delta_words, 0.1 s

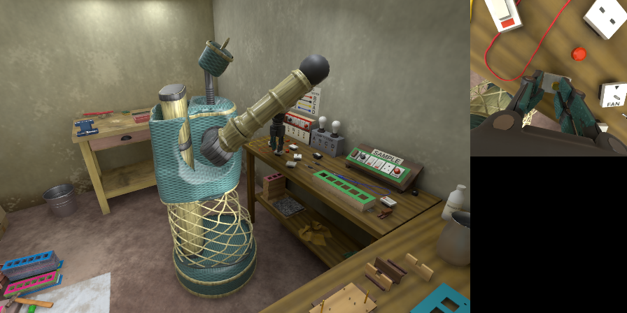R 236 655 1426, 0 100 0, 78 0 -63, 34. Base. Camera 1444, -2 44 90, 100 4 0

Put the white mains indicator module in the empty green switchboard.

R right 3 up 16 near 2 ccw 1 open 32 B500500500
